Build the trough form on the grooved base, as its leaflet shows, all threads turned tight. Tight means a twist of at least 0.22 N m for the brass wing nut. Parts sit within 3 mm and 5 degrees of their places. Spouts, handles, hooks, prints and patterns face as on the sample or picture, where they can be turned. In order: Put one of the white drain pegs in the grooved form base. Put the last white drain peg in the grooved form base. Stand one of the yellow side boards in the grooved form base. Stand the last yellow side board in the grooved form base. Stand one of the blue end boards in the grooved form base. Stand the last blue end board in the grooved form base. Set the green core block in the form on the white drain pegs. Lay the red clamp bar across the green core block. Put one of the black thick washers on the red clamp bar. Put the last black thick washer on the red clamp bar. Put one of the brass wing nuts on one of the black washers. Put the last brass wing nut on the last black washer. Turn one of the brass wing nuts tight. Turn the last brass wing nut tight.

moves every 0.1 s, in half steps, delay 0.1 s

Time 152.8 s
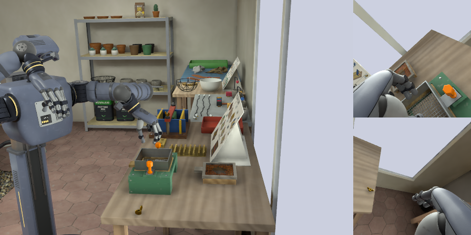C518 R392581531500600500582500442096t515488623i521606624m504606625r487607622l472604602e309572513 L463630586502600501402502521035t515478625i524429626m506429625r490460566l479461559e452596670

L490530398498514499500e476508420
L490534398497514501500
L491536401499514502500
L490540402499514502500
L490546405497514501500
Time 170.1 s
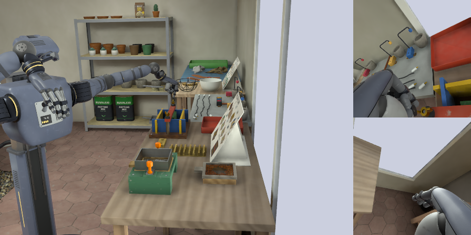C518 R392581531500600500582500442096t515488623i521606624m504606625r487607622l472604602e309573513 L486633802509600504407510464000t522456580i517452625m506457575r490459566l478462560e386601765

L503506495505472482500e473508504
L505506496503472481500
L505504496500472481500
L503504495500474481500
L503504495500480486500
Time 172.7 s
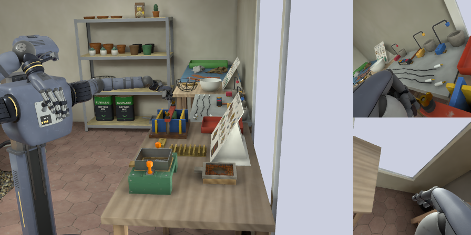C518 R391581531500600500582500442096t515488623i521606624m504606625r487607622l472604602e309573513 L482642806530594516432533435000t522456580i518457622m506457575r490459566l478461559e372606766

L535502487i499495502
L526500471
L514498464i500497501
L497498460
L484500463i500501500
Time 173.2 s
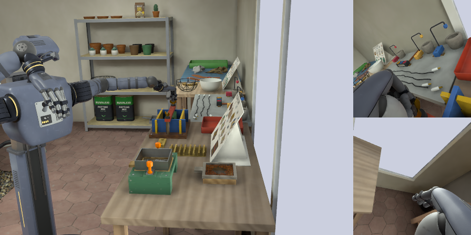C518 R392581531500600500582500442096t515488623i521606624m504606625r487607622l472604602e309573513 L489642803530594516432533434000t522456580i517450625m506457575r490459566l478461559e377606766

L471500479i500501500e468510501
L463500495e464510500
L463500512i500504499e467508500
L470500528i501508498e474502500
L480500542i500506498e490496501
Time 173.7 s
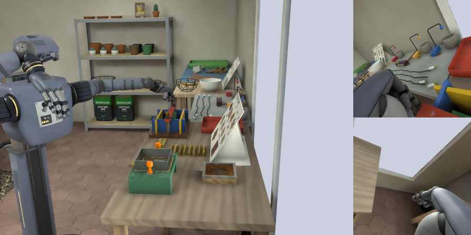C518 R392581531500600500582500442096t515488623i521606624m504606625r487607622l472604602e309573513 L483642797531594516431533435000t522456580i517448626m506457575r490459566l478461559e371608766

R498498503 L495500544500498500500i500504499
L513500535
L530500520i499497501
L538500504i499498501
L537500491
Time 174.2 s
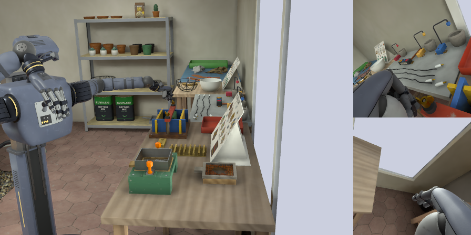C518 R392581531500600500582500442096t515488623i521606624m504606625r487607622l472604602e309573513 L483642806530594516432533434000t521456580i518456623m506457575r490459566l478461559e373606766

L529500478i499497501
L519500467i499496501
R499500497 L506500458i499497501
L490500460
L474500474i500499500
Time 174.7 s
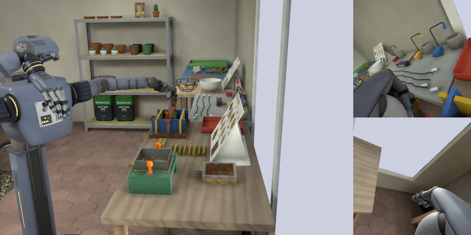C518 R392581531500600500582500442096t515488623i521606624m504606625r487607622l472604602e309573513 L489643801530594516432533434000t522456580i517449626m506457575r490459566l478461559e377606766

L463500490i500502499
L462500506i501504499
L467500521i500503499
L479500532i500502499
L491500539i500502499
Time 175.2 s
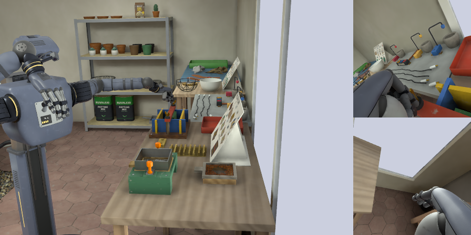C518 R391581531500600500582500442096t515488623i521606624m504606625r487607622l472604602e309573513 L482643799530594516432533435000t522456580i517451625m506457575r490459566l478461559e370607766

L509500537i500502499e517504499
R501500503 L524502530e527502499
L533502515e534498499
L536502500i499496502
L534500481i499494503
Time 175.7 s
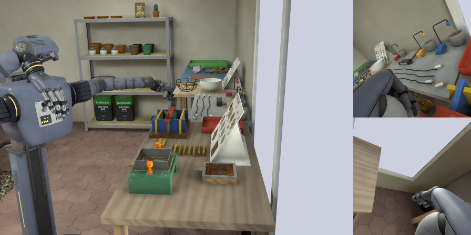C518 R391581531500600500582500442096t515488623i521606624m504606625r487607622l472604602e309573513 L484643807530594516432533434000t522456580i519459621m506457575r490459566l478461559e374606766

L528500468
L512500460i499496501
R499500497 L496498459i499497500
L479498467
L466500483i499498500
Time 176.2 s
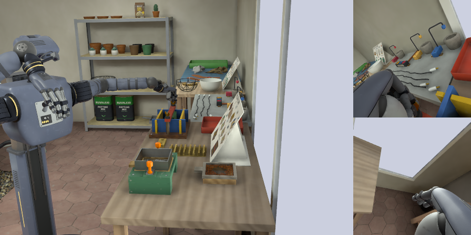C518 R392581531500600500582500442096t515488623i521606624m504606625r487607622l472604602e309573513 L488643800530594516432533434000t522456580i517451625m506457575r490459566l478461559e377606766

L463500502
L466500516
L475500527
L488500537
L504500538i499496501
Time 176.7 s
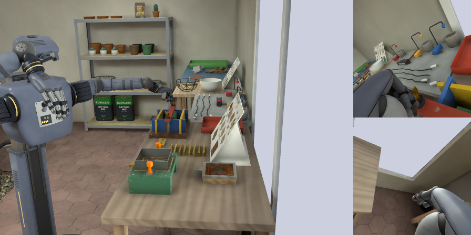C518 R391581531500600500582500442096t515488623i521606624m504606625r487607622l472604602e309573513 L481643800530594516432533435000t522456580i517453624m506457575r490459566l478461559e369606766

L520502532
L530502520i499495501
L537502505e537502498
L535500487e528506497
L530500476i499494502e521504497
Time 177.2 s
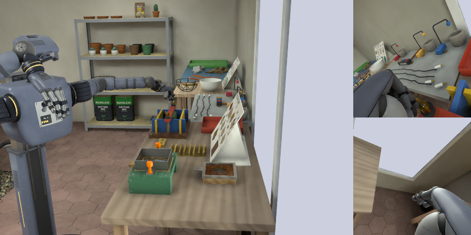C518 R391581531500600500582500442096t515488623i521606624m504606625r487607622l472604602e309573513 L485643807530594516432533434000t521456580i518455624m506457575r490459566l478461559e375605766

L518498480i499494502e513502499
L508498488i499495501
hold
Li500501500
R500500500 L501500498i500499500
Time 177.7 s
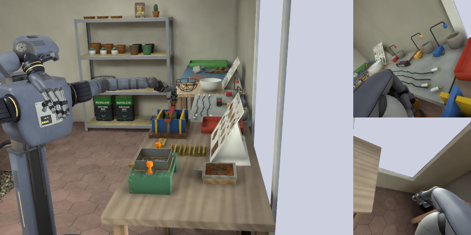C518 R392581531500600500582500442096t515488623i521606624m504606625r487607622l472604602e309573513 L489643804530594516432533434000t522456580i517449625m506457575r490459566l478461559e378606766

L500500493i499500500
L498500482i500499500
L491500473
L483500472i500503499
L474500481i500503499
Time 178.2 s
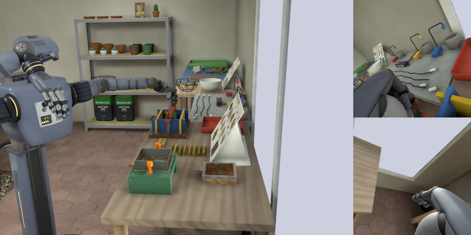C518 R392581531500600500582500442096t515488623i521606624m504606625r487607622l472604602e309573513 L489643800530594516432533434000t522456580i517448626m506457575r490459566l478461559e377606766

L473500490
L475500498i501504499
L480500501i501506498
hold
L499498502i501510497
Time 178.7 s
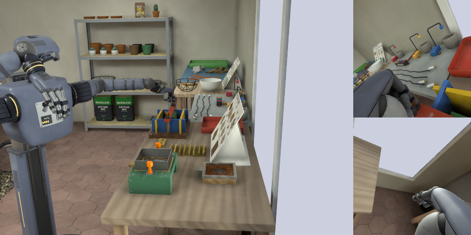C518 R392581531500600500582500442096t515488623i521606624m504606625r487607622l472604602e309573513 L485643797530594516432533435000t522456580i517446626m506457575r490459566l478461559e372607766

L507498500i501512496
L507498497i501511496
L498500499i501508497
L488500504i501507497
L478498507
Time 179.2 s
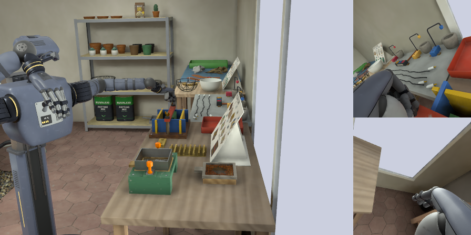C518 R392581531500600500582500442096t515488623i521606624m504606625r487607622l472604602e309573513 L486643797530594516432533435000t522456580i517453624m506457575r490459566l478461559e373606766

L473500511
L475500512
L476500515i501507498
L477500516
R496498502 L477500516
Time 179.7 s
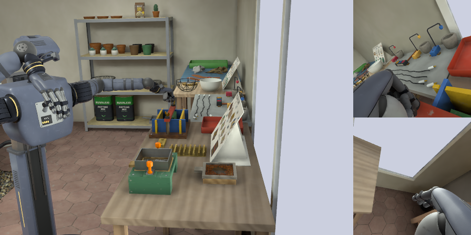C518 R392581531500600500582500442096t515488623i521606624m504606625r487607622l472604602e309573513 L483643797531594516431533435000t522456580i517451625m506457575r490459566l478461559e370606766

Li501507497
hold
Li501508497
L487500513
L507498507
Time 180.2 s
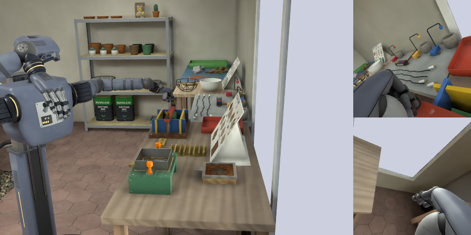C518 R393581531500600500582500442096t515488623i521606624m504606625r487607622l472604602e309573513 L483643797531594515431533435000t522456580i517451625m506457575r490459566l478461559e370606766

L521492501i501507497
R494498501 L517476499e520500499
L508460491i500501500
R498502496 L504448469500496500500i499497501
L500450442500492500500i499496502
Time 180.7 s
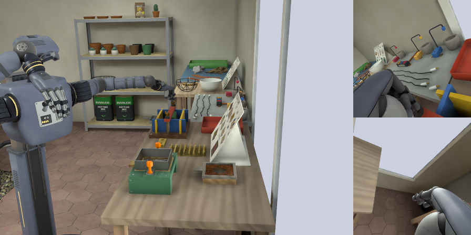C518 R392580532500600500582500443096t515488623i521606624m504606625r487607622l472604602e310573513 L486639798530594516432533434000t522456580i518459622m506457575r490459566l478461559e374606766

L496464418500488500500
L494480407500486500500i499497501
L493494402500484500500i500498501
R502498501 L493502402500484500500e537500495
R502500501 L493506402499484502500e545502494
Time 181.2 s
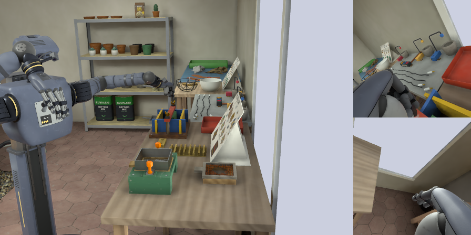C518 R391581531500600500582500442096t515488623i521606624m504606625r487607622l472604602e309573513 L485630776529594519440533427000t522456580i517453624m506457575r490459566l478461559e377603766

R502500501 L493506402499484502500
L492510399499484502500
L494514400499484502500
L494514403500486500500
L495514413500486500500
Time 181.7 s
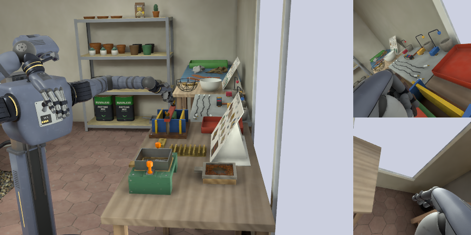C518 R392581531500600500582500442096t515488623i521606624m504606625r487607622l472604602e309572513 L483633749525594523452533419000t522456580i518452625m506457575r490459566l478461559e392602763

L494512432501488503500
L497508453
L498504477499498502500
hold
hold
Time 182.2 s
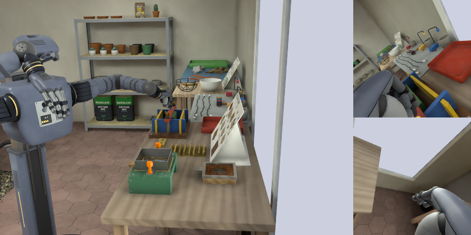C518 R392581531500600500582500442096t515488623i521606624m504606625r487607622l472604602e309572513 L482635733523594526458533415000t522456580i518452625m506457575r490459566l478461559e405599759

L500500500500500500500
hold
hold
hold
L499512502
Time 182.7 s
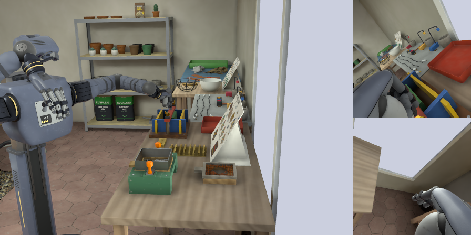C518 R392581531500600500582500442096t515488623i521606624m504606625r487607622l472604602e309572513 L482635733523594525458533415000t522456580i518452625m506457575r490459566l478461559e405599759

L499526502
L499532502
L499530497
L497520483
L493506471
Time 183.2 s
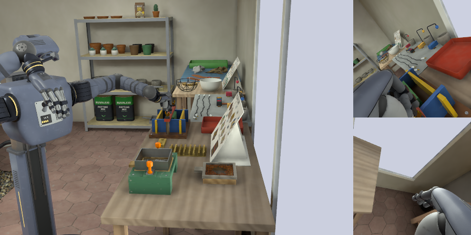C518 R392581531500600500582500442096t515488623i521606624m504606625r487607622l472604602e309572513 L482641733523594525458533415000t522456580i518452625m506457575r490459566l478461559e405599759

L481500471e512504493
L471500479e497510501
L464500493i500503499e482510510
L463498509i500504499e471504515
L470498524e466500516
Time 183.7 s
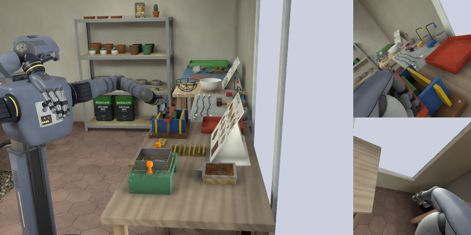C518 R392581531500600500582500442096t515488623i521606624m504606625r487607622l472604602e309573513 L477642728523594525458533415000t522456580i517450625m506457575r490459566l478461559e406600758

L483500534
L501500539
L515502536
L527502525i499498501
L536500511i499497501
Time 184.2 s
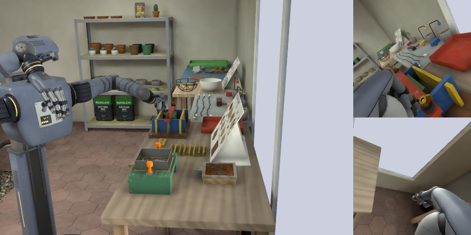C518 R391581531500600500582500442096t515488623i521606624m504606625r487607622l472604602e309573513 L474642735523594525458533415000t521456580i518456623m506457575r490459566l478461559e398600761

L538500494i499496501
L533500479i499495502
L519500467i499498501
L504500462i499500500
L487500465i500501500
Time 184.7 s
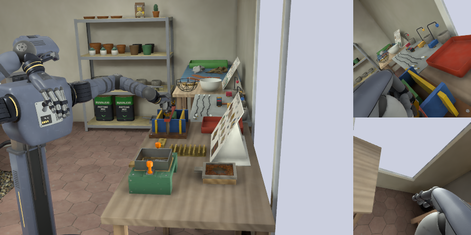C518 R392581531500600500582500442096t515488623i521606624m504606625r487607622l472604602e309573513 L481642733523594525459533415000t522456580i517448626m506457575r490459566l478461559e405600759

L474500474i500502499
L466500487i500503499
L462500504i501506498
L461500523
L474498533
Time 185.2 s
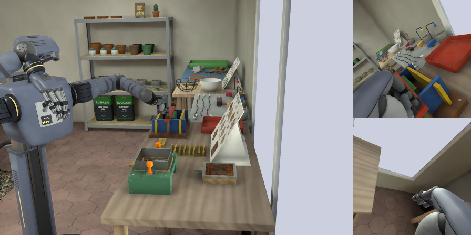C518 R392581531500600500582500442096t515488623i521606624m504606625r487607622l472604602e309573513 L476643728523594525458533415000t522456580i517450625m506457575r490459566l478461559e405599759

L494500539i500501500e464508515
L512502537i500501500
L525502528i500499501
L532502516i499496502
L536500500i499496501
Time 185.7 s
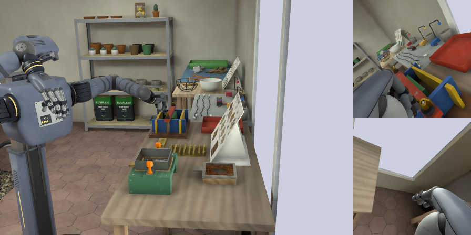C518 R391581531500600500582500442096t515488623i521606624m504606625r487607622l472604602e309573513 L475643736523594525458533415000t521456580i518457623m506457575r490459566l478461559e399600761

L535500483i499496501
L525500469
L511500462i499498501
L492500464
L478500471
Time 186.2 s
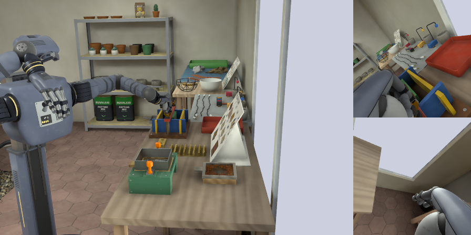C518 R392581531500600500582500442096t515488623i521606624m504606625r487607622l472604602e309573513 L482643732523594525459533415000t522456580i517448626m506457575r490459566l478461559e406599758

L468500484i501505498
L463500498i500503499
L462500518
L471500529i500503499
L488500537i500499500e464508515
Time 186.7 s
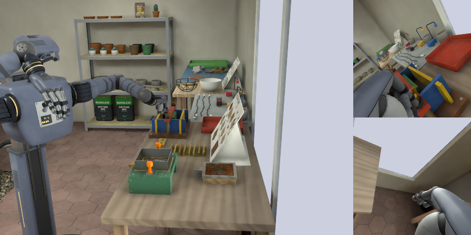C518 R392581531500600500582500442096t515488623i521606624m504606625r487607622l472604602e309573513 L475643728523594525458533415000t522456580i517451625m506457575r490459566l478461559e404599759

L505500539i500499500
L521502533
L531502522i499496502
L537500505i499495502
L537500488i499497501
